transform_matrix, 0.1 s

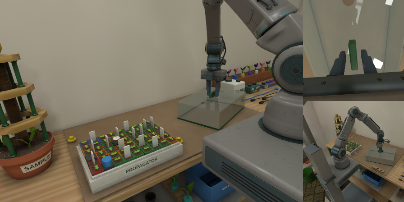R 501 -174 897, 1 -1 -100, -95 -30 -1, 32. Camera -148 527 1206, 83 -45 -34, -50 -86 -7
matrix: 0.304 -0.953 0.010 0.501 -0.953 -0.304 -0.007 -0.174 0.010 -0.007 -1.000 0.897; gripper: 0.032

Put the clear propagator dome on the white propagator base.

matrix: 0.300 -0.954 0.009 0.501 -0.954 -0.300 -0.007 -0.174 0.010 -0.007 -1.000 0.897
